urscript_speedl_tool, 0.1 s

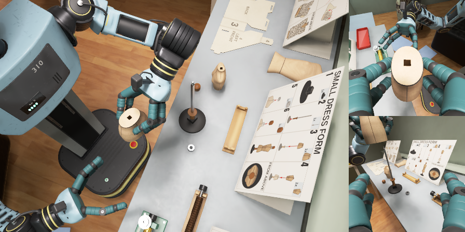R -206 695 108, 84 12 53, 52 13 -85, 112, tips 19 -66 131, 19 66 131, -19 66 131, -19 -66 131. L -131 591 238, -54 58 -61, -74 1 67, 38, tips 19 28 130, 19 -27 131, -19 -32 131, -19 33 131. Base. Camera 961, -5 92 39, 100 6 0

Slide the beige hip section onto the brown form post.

speedl(in_tool([0.001, -0.001, 0.008, 0.00, 0.00, 0.00]), a=5) # right
rq_move(0) # right
set_thumb([0.000, 0.000, 0.000]) # right
set_index([0.000, 0.000, 0.000]) # right
set_middle([0.000, 0.000, 0.000]) # right
set_ring([0.000, 0.000, 0.000]) # right
speedl(in_tool([-0.007, -0.001, -0.007, 0.00, 0.00, 0.00]), a=5) # left
rq_move(201) # left
set_thumb([0.000, 0.000, 0.000]) # left
set_index([0.000, 0.000, 0.000]) # left
set_middle([0.000, 0.000, 0.000]) # left
set_ring([0.000, 0.000, 0.000]) # left
set_base([0.038, 0.250, 0.01])
